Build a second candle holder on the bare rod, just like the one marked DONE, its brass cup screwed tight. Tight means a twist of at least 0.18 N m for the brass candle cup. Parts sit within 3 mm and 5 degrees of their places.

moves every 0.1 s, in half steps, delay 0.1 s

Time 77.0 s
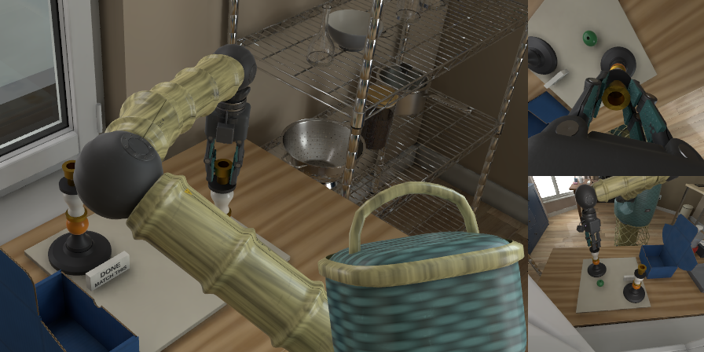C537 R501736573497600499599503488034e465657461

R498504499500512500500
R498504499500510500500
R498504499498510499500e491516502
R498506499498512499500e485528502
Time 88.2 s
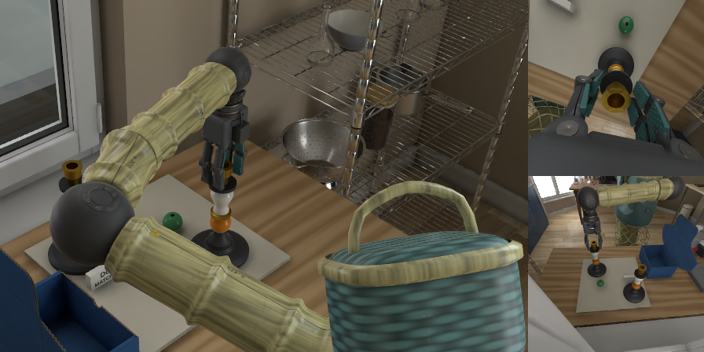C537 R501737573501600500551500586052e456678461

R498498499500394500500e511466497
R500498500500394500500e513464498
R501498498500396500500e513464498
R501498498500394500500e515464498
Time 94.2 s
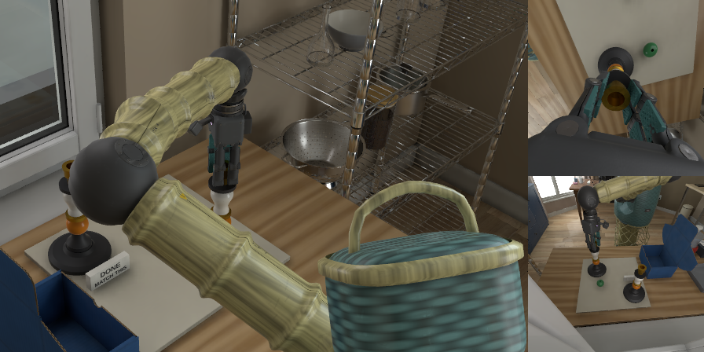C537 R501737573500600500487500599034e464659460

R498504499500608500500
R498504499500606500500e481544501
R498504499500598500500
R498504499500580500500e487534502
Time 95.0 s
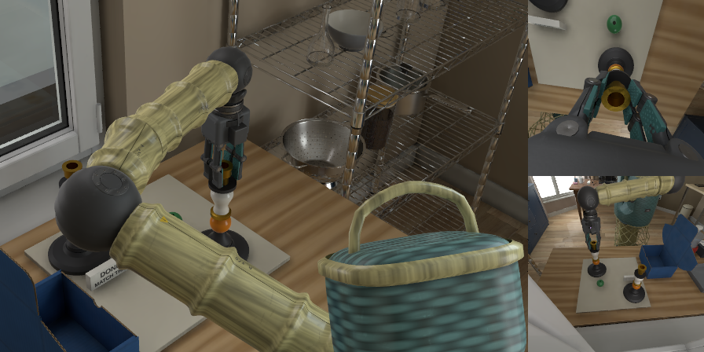C537 R501737573500600500579500561035e458671460

hold
hold
hold
R501496498
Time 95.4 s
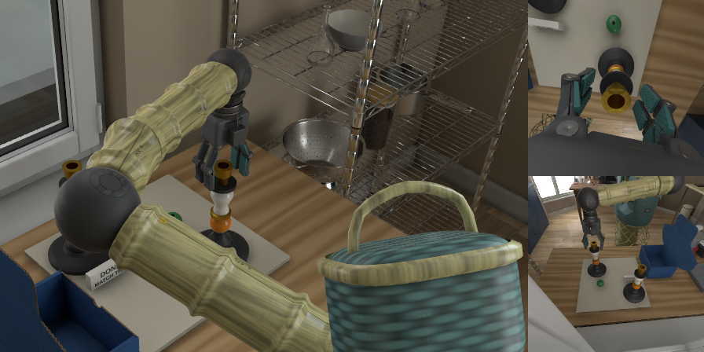C537 R500738573500600500580500560075e458672460

R501478498
R500450500
R500424500e511470497
R501410498e514466496
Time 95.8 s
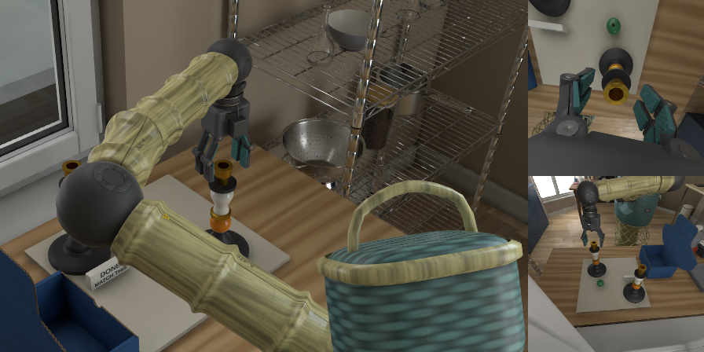C537 R500730573500600500581500559075e459669459

R500420500e514468496
R500442500
R500470500
R500490500
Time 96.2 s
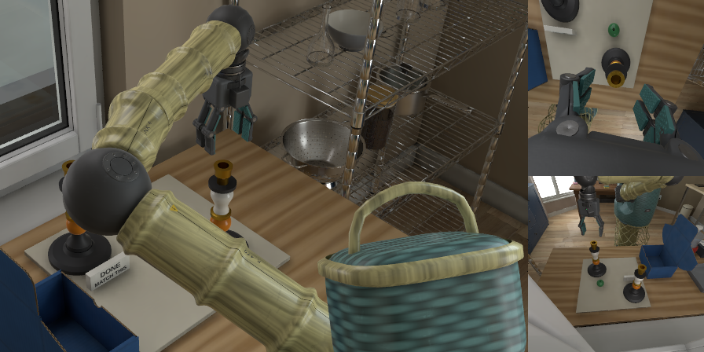C537 R500715573500600500581500559075e462662458

hold
R501500498
hold
hold
hold
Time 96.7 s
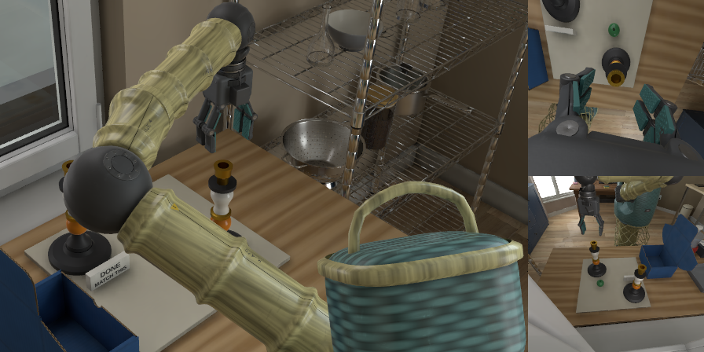C537 R501715573500600500581500559075e462662458

hold
hold
hold
hold
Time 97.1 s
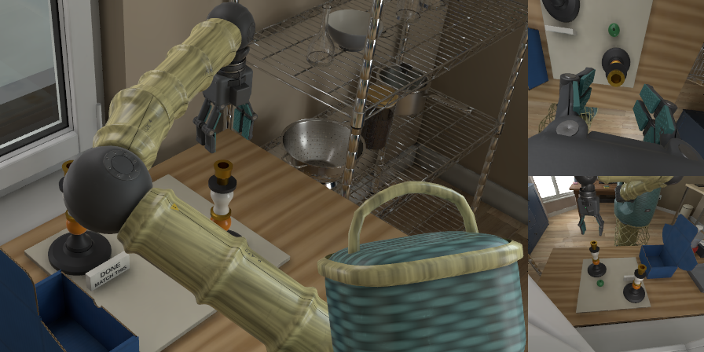C537 R501715573500600500581500559075e462662458

hold
hold
hold
hold
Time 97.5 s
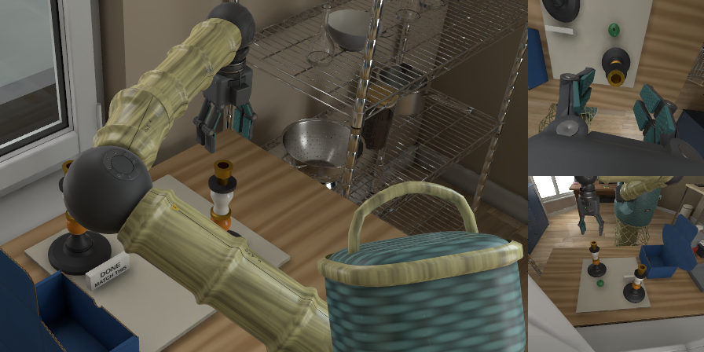C537 R501715573500600500581500559075e462662458

done
